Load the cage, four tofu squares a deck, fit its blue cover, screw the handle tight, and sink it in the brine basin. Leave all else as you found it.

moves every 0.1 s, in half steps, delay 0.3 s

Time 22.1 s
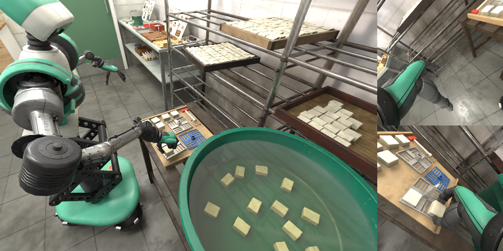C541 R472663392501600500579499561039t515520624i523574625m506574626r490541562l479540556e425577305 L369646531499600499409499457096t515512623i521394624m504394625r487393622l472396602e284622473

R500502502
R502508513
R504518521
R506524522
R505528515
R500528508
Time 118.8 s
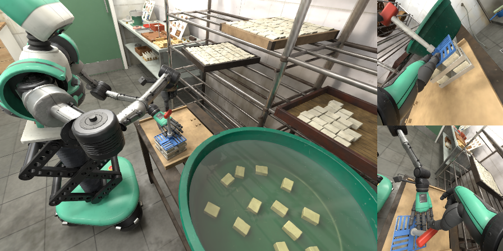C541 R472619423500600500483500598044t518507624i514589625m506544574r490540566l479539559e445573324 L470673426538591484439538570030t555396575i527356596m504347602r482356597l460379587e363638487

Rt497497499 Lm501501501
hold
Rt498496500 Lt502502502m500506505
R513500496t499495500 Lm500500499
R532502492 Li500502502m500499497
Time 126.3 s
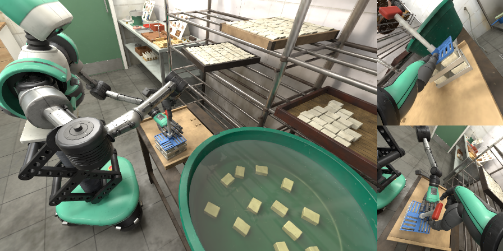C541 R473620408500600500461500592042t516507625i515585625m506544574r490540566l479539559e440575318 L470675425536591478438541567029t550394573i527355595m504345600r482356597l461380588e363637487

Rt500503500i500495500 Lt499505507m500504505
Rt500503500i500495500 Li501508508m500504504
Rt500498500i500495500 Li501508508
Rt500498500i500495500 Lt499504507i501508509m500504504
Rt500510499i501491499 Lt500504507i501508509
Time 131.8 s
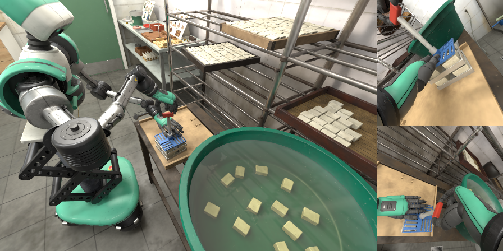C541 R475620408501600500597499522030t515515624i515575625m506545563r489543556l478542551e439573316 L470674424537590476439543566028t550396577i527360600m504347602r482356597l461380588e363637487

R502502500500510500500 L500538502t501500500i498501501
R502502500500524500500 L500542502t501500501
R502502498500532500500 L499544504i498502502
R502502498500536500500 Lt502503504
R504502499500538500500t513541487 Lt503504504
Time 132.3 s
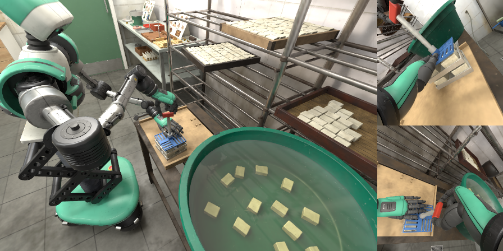C541 R474620408501600500598499519030t514515624i515575625m506545563r489543556l478542551e439573317 L470675424537589474439545565027t550394573i527357597m504347602r482356597l461379588e363637487

R504502501500538502500 Lt504505504
R502502500500538502500 Lt505505505
R502502498500538500500 Li497504504
R502502498500532500500t516541486 Lt505505506
R502502498498524502500 Li497504504
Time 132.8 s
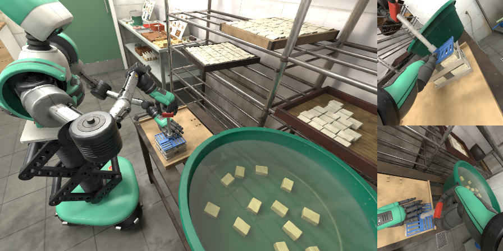C541 R474620407501600501600499491029t511516624i516575625m506545563r489543556l478542551e444574323 L471675424537589473439545565027t548393571i528356596m505346601r482356597l461379588e364637487

R504502501498518502500e513494519 Lt503504507m498501501
R504502501500516500500 Lt502504506
R504502501500516500500t519541486 Lt502504506m497501502
R504502501500516502500 Lt502505506i499504504
R504502501500516502500
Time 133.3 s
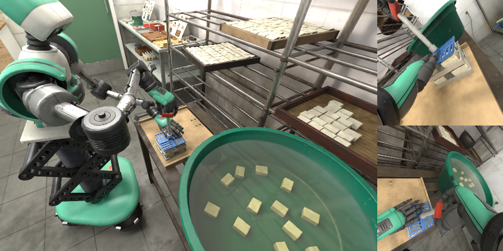C541 R474620407501600500596499472029t510516624i517575625m506545563r489543556l478542551e448575329 L471675424536589473439545565027t550394573i526357596m505346601r482356597l461379588e364637487

R506502501500500500500t521542485 L504502501500500500500i499504505
Li499503504
Li500503504m500499499
Rt510542486 Lt501502503i501500500m501498497
R502502500
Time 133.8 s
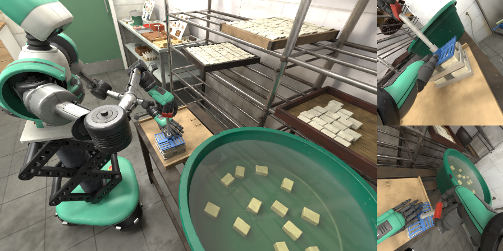C541 R474620407501600500595499469030t515515624i516575625m506545563r489543556l478542551e449575330 L471674424536589471439546564029t549396577i525359599m503347603r482356597l461379588e364637488

Rt504542486i507460484 Lt501501502
R502502500500502500500 L498502502506500501500t502501501i501499499m501499498
L495486507514500501500t503501500i501498498
Rt503542486 L488464520520500500500t502500500i501498498m500499498
L476442538524500501500t505500497m500497497
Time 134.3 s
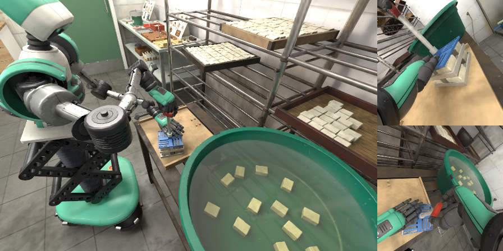C541 R474620407501600500595499468030t523515624i514574625m506545563r489543556l478542551e449574330 L471674424537589472439546564028t548396578i526359599m504348604r482356597l461379588e364637488

Rt500542487i508460484 L460436560522500500500t505499496
L442446581l500500499
R500496500t499542487i508459484 L427462594
R500482500 L422468599m500498497
R500460500500502500500t498541487i508459483 L426470602502498502500t501500500l499497496
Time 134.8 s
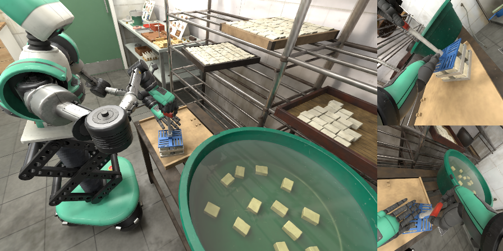C541 R475620407501600500595499468030t524515624i514574625m506545563r489543556l478542551e449574330 L465663433537592487439535571029t554396575i527357597m504347603r482356597l461379587e360636493

R500434500500506498500 L429470605501494506500
R498406500500512498500t496540487i508458483e508460514 L433474607500484512500t501500500m500499498
R498388502500520500500e510434524 L438478610500468522500t499500500m500498497
R500376498500526500500e503402527 L442480611501458529500
R501376492500530500500t497540487i508457482 L446482614500458531500t499500500m500497497
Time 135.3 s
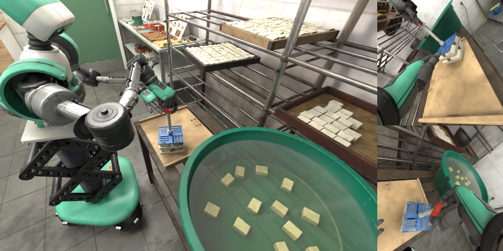C541 R475612407501600500594499465029t524515624i514575625m506545563r489543556l478542551e449573331 L447655458536593489436533569029t557397575i527357597m504348604r482356597l461380588e341629512

R506378479500530500500e469378504 L445484616501460529500
R509382463500528500500e453384491 L447482616501460527500m500497496
R513392441500526500500e443406477 L446484612503462525500m500498497
R517406424498522500500t499541487e442436463 L452486603502466523500m500500499
R520422418498520500500e445456459 L461488588500472520500m500501501
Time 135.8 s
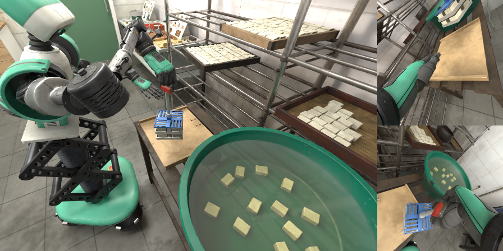C541 R476584405500600500584500445030t519515624i514575625m506545563r489543556l478542551e448550335 L432651487516599498411516543030t555396575i527357597m504347602r482356597l460379588e325616523

R518438426500518500500e452468464 L471488566501478516500
R514454439500514500500e462478474 L480494539502486511500
R508466457498508500500e473484483 L490496519
R505476474498506500500e483490491
R502486490e493494497
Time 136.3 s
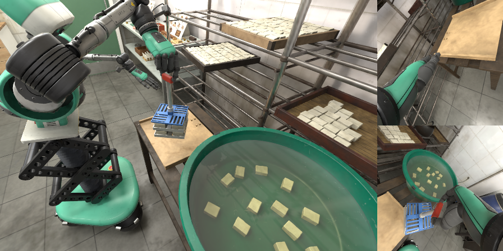C541 R480565387499600501572501431030t517515625i514575625m506545563r489543556l478542551e434535327 L422648509500600501402500519030t555396575i527357597m504347602r482356597l460379588e316601530

Re498498500
Rt501541487
hold
hold
hold
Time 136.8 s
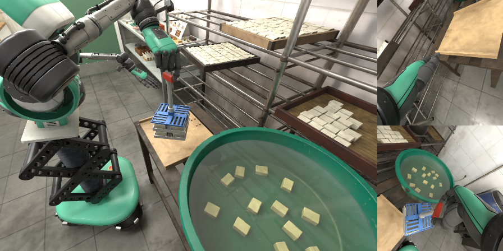C541 R481562382499600500570500428030t515515625i514575625m506545563r489543556l478542551e431533324 L421648510499600501402499518030t555396575i527357597m504347602r482356597l460379588e315599530

R496492499 L498500500
L496500499
R496492501
hold
hold
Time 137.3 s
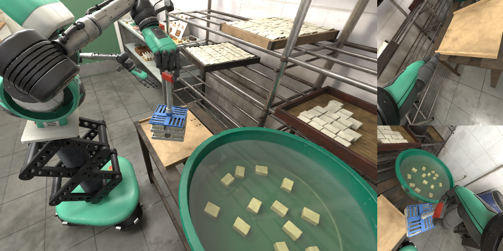C541 R481562382500600500570500428030t513515624i514575625m506545563r489543556l478542551e431533324 L421648510499600501402499518030t555396575i527357597m504347602r482356597l460379588e315599530

hold
R498494500t505541487
hold
hold
hold
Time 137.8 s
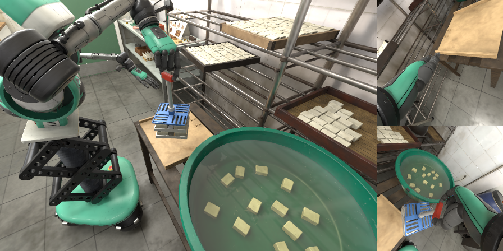C541 R481562382500600500570500428030t513515624i515575625m506545563r489543556l478542551e431533324 L421648510499600501402499518030t555396575i527357597m504347602r482356597l460379588e315599530

hold
hold
hold
hold
B500495500
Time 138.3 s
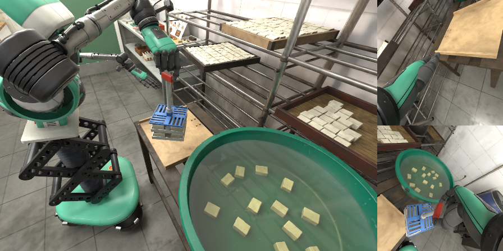C541 R481562382500600500570500428030t513515624i515575625m506545563r489543556l478542551e431533324 L421648510499600501402499518030t555396575i527357597m504347602r482356597l460379587e315599530

B501487500
Ll500500499 B502476500
B503466500
Rt505541487 Ll500500499 B504457500
Ll499497496 B504449500
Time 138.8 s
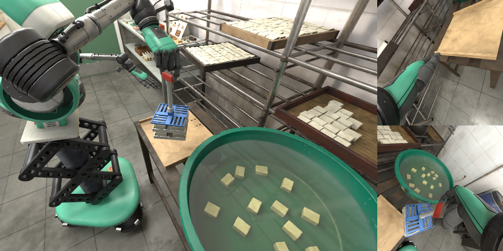C541 R482561380500600499570500428030t514515624i515575625m506545563r489543556l478542551e432533322 L422648508499600501402499518030t555396575i527357597m504347602r482356597l460379587e316599528

B505443499
B505437499
B506434499
B506431500
B506431500
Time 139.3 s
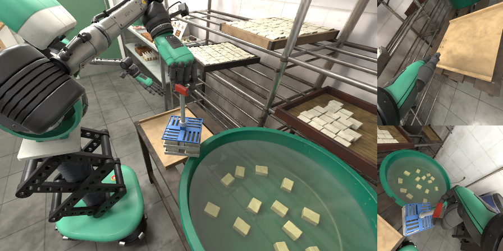C541 R494562359500600500570500428030t515515624i515575625m506545563r489543556l478542551e443533303 L435648486499600501402499518030t555396575i527357597m504347602r482356597l460380589e327599509

B506432500
B505436500
B505440500
Ll500498497 B504446500
B504453499
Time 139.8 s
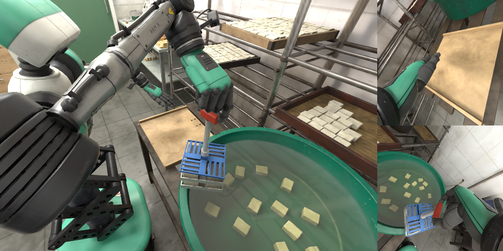C541 R512562328499600500570500428030t515515624i514575625m506545563r489543556l478542551e460533274 L452648456499600501402499518030t555396575i527357597m504347602r482356597l460379588e344599480

B503462499
B503471500
B502482500
B501492500
hold
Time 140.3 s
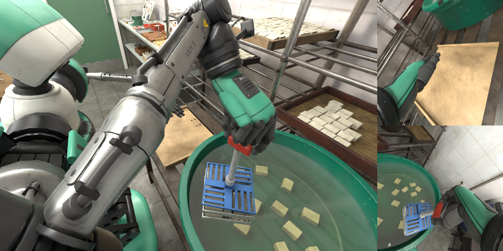C541 R524562307499600500569500428030t515515625i514575625m506545563r489543556l478542551e472533251 L464647435499600502402498518030t555396575i527357597m504347602r482356597l461380588e357599458

hold
hold
hold
hold
hold
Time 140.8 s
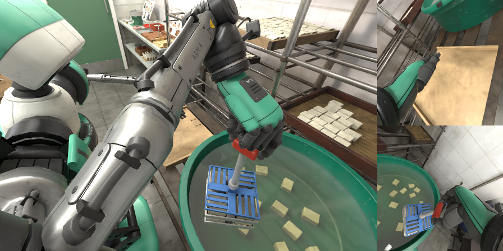C541 R525562305500600500570500428030t515515624i514575625m506545563r489543556l478542551e475533247 L465648433499600501402499518030t555396575i527357597m504347602r482356597l461380588e360599453

hold
hold
hold
hold
hold
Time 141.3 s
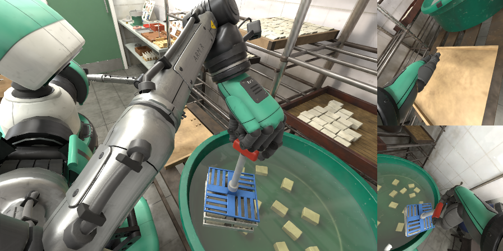C541 R525562305500600500569500428030t515515625i514575625m506545563r489543556l478542551e475533247 L465648433499600501402499518030t555396575i527357597m504347602r482356597l461380588e360599453

hold
hold
hold
hold
hold
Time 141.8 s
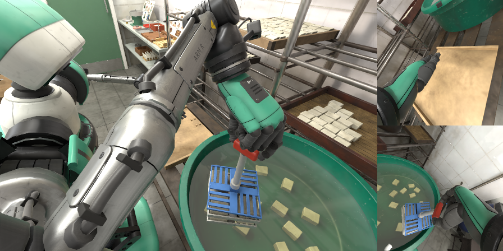C541 R525562305500600500569500428030t515515625i514575625m506545563r489543556l478542551e475533247 L465648433499600501402499518030t555396575i527357597m504347602r482356597l461379588e359599453

hold
hold
hold
hold
hold
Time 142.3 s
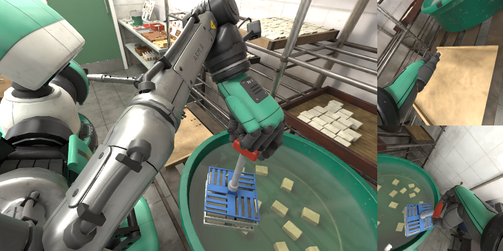C541 R525562305500600500569500428030t515515625i514575625m506545563r489543556l478542551e475533247 L465648433499600501402499518030t555396575i527357597m504347602r482356597l461379588e360599453

hold
hold
hold
hold
hold
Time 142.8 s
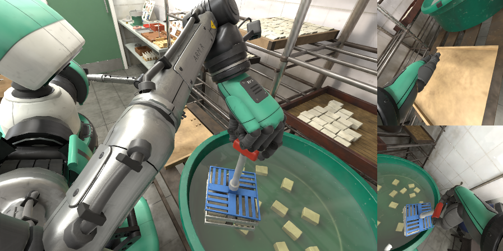C541 R525562305500600500569500428030t515515625i514575625m506545563r489543556l478542551e475533247 L465648433499600501402499518030t555396575i527357597m504347602r482356597l461379588e359599453

hold
hold
hold
hold
hold
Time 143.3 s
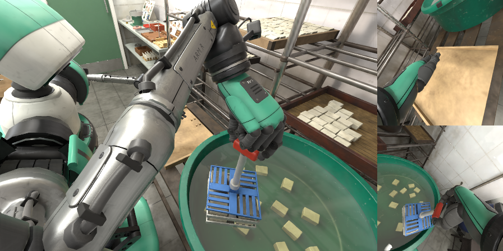C541 R525562305500600500569500428030t515515625i514575625m506545563r489543556l478542551e475533247 L465648433499600501402499518030t555396575i527357597m504347602r482356597l461379588e359599453

hold
hold
hold
hold
hold
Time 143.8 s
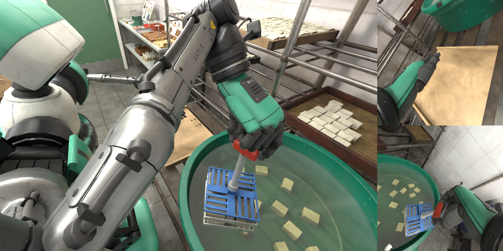C541 R525562305500600500569500428030t515515625i514575625m506545563r489543556l478542551e475533247 L465648433499600501402499518030t555396575i527357597m504347602r482356597l461379588e360599453

hold
Ll500500499
hold
hold
Ll499497496
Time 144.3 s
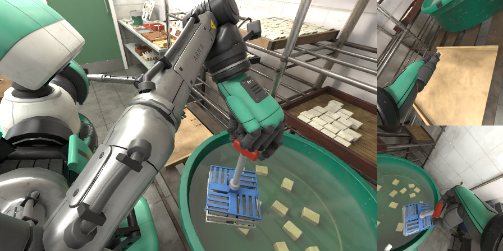C541 R525562305500600500569500428030t515515625i514575625m506545563r489543556l478542551e475533247 L465648433499600501402499518030t555396575i527357597m504347602r482356597l460379587e359599453

hold
hold
hold
hold
hold
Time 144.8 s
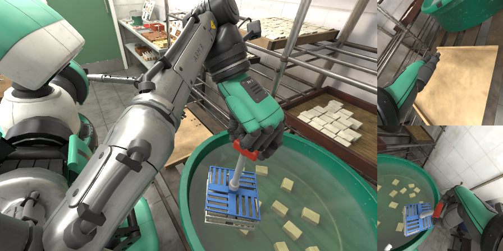C541 R525562305500600500569500428030t515515625i514575625m506545563r489543556l478542551e475533247 L465648433499600501402499518030t555396575i527357597m504347602r482356597l461380589e359599453

hold
hold
hold
hold
hold
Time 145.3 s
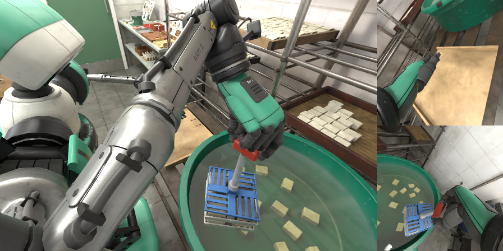C541 R525562305500600500569500428030t515515625i514575625m506545563r489543556l478542551e475533247 L465648433499600501402499518030t555396575i527357597m504347602r482356597l460379588e359599453

hold
hold
hold
hold
hold
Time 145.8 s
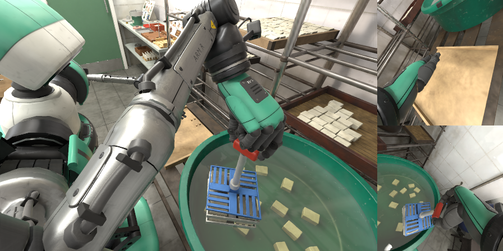C541 R525562305500600500569500428030t515515625i514575625m506545563r489543556l478542551e475533247 L465648433499600501402499518030t555396575i527357597m504347602r482356597l460379588e359599453

hold
hold
hold
R513496496500504500500
R530500493500508500500
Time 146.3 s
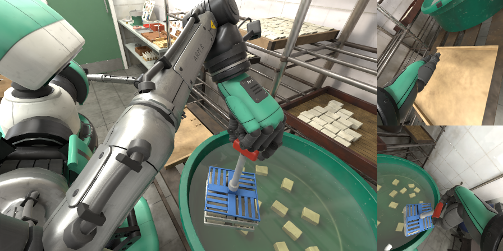C541 R525562305500600500569500428030t515515625i514575625m506545563r489543556l478542551e475533247 L465648433499600501402499518030t555396575i527357597m504347602r482356597l460379588e359599453

R551506487500514500500
R570510483498518498500
R588514476498524498500
R600516474498528498500
R607516473498528498500
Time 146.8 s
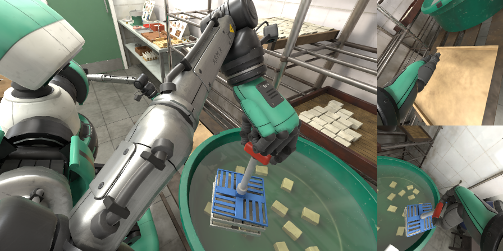C541 R533563303499600500564500424030t515515625i514575625m506545563r489543556l478542551e476533249 L465648433499600501402499518030t555396575i527357597m504347602r482356597l460379588e359599453

R609516473498528498500
R607518473498532498500
R602522474498534498500
R596534477499534496500
R585544479499530496500
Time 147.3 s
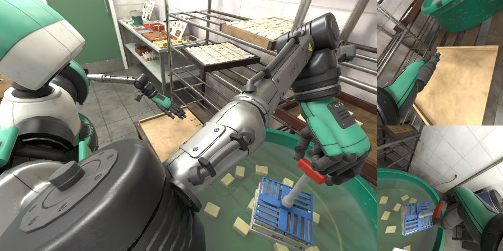C541 R559569297499600499545499411030t515515625i514575625m506545563r489543556l478542551e485534261 L466648433499600501402499518030t555396575i527357597m504347602r482356597l460379588e359599453

R566558484499518496500
R551566487
R532572490
R519574495500500498500
R509576498
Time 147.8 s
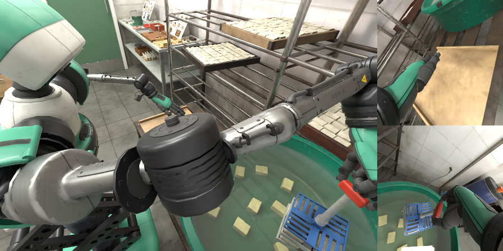C541 R580582292499600498523499403030t515515625i514575625m506545563r489543556l478542551e496543282 L466648433499600501402499518030t555396575i527357597m504347602r482356597l460379587e359599453

R502576500 Ll500500499
R498576500
R498572500 Ll500500499
R500556500 Ll500497496
R498538500
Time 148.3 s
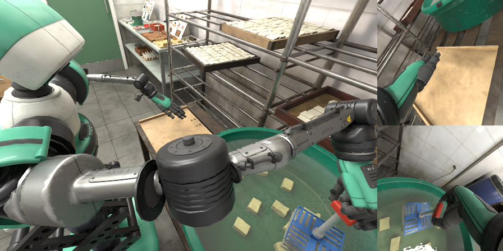C541 R584601291500600498523498403030t515515625i514575625m506545563r489543556l478542551e499553283 L465648433499600501402499518030t555396575i527357597m504347602r482356597l460380589e359599453

R498518500
hold
hold
hold
Rt502541486
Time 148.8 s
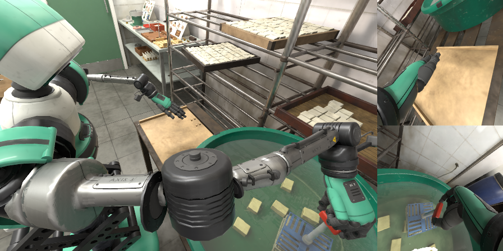C541 R584613291500600498523498403030t515515625i514575625m506545563r489543556l478542551e500558281 L465648433499600501402499518030t555396575i527357597m504347602r482356597l461380588e359599453

hold
hold
R500496500 Ll499498497
hold
hold
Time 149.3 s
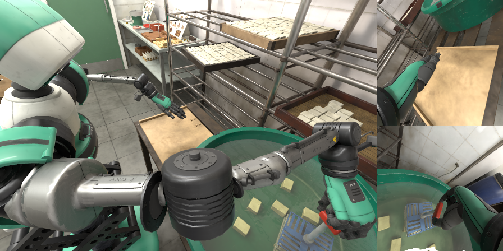C541 R584613291500600498523498403030t513515624i514575625m506545563r489543556l478542551e500558281 L465648433499600501402499518030t555396575i527357597m504347602r482356597l461379588e359599453

hold
hold
R500502500
R500506500
R500510500t505541487
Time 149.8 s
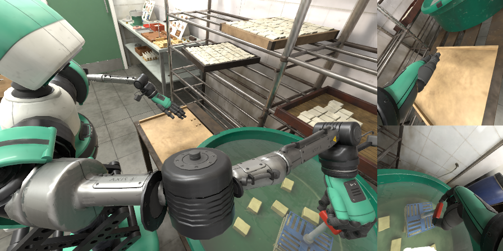C541 R585613291500600498523498403030t513515624i514575625m506545563r489543556l478542551e501558281 L465648433499600501402499518030t555396575i527357597m504347602r482356597l461380588e359599453

R498510500
R498510500
R500496500
hold
hold
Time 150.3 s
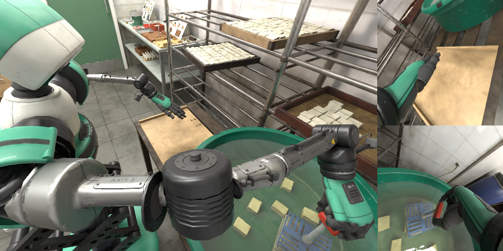C541 R584614291500600498523498403030t513515624i514575625m506545563r489543556l478542551e501559281 L465648433499600501402499518030t555396575i527357597m504347602r482356597l461380588e360599453

hold
hold
hold
hold
hold
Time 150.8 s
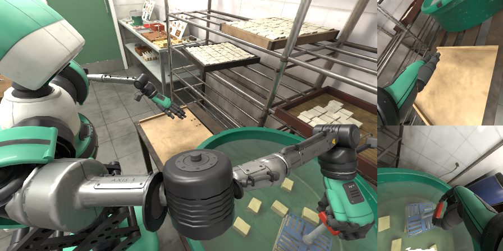C541 R585614291500600498523498403030t514515624i514575625m506545563r489543556l478542551e501559281 L465648433499600501402499518030t555396575i527357597m504347602r482356597l461380588e360599453

hold
hold
R498500500t504532492i505466489
Rt501511499i501488498
Rt500499500i500501500
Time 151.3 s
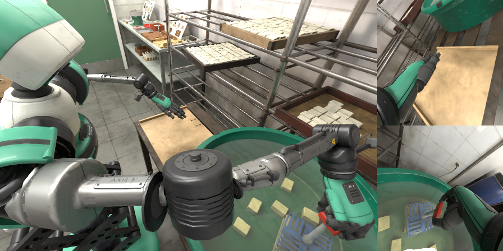C541 R585614291500600498523498403030t514515624i514575625m506545563r489543556l478542551e501559281 L465648433499600501402499518030t555396575i527357597m504347602r482356597l461379588e359599453

R500498500i501502500
Rt500499500i501502500
Rt500498500i501501500
Rt500495500i500504500m500500502r500499501l500499501
Ri500507500m500499506r501497503l500500503
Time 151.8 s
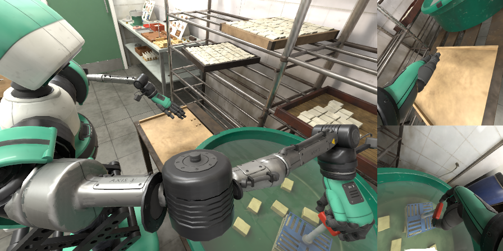C541 R585614291500600498523498403034t514512624i514578625m506545563r489543556l478542551e501559281 L465648433499600501402499518030t555396575i527357597m504347602r482356597l461379588e359599453

Rt501499500i500507500m500498507r500498506l500499503
Ri500502500m500499507r500499504l501498506
R500496498t501498500i500502500m500500505r500500503l501499503
R500482498t501494500i501505500m500501504r500500502l500500503
R500462500t500494500r500500502l500500502
